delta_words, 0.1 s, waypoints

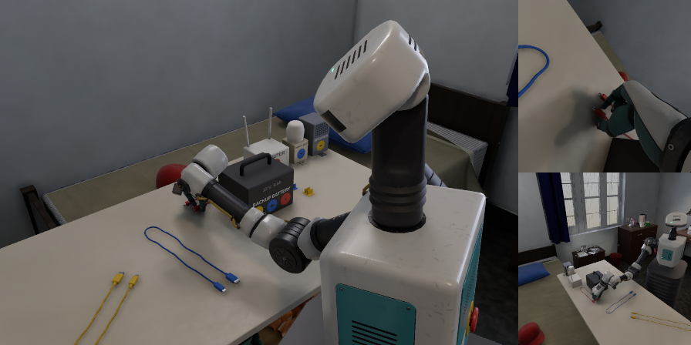R -183 752 1092, 14 98 15, -71 0 70, 12, tips 15 28 124, 15 65 125, 6 44 74, -10 40 66, -21 39 60. Base. Camera 767, 0 51 86, 100 1 0

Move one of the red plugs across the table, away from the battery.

R right 1 down 3 away 1 open 1t501501500i500501500m500500499r500499500l501500500 B500500500
